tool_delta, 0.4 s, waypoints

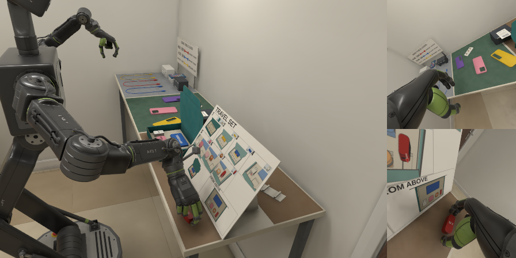R 18 657 652, 0 100 0, 59 0 -81, 61, tips 15 9 125, 24 85 125, 6 85 126, -10 41 66, -21 39 60. L -437 349 1471, 0 100 0, -79 0 -61, 45, tips 15 -17 124, 24 -76 125, 6 -77 125, -10 -40 66, -21 -39 60. Base. Camera 680, 3 47 88, 100 -6 0

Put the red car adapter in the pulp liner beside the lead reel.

R500500500500500500481t500509500i500490500m500489500r500500499l501500500 L500500500500500500501t500500500i500500500m500499500r500500499l500500500 B500500500
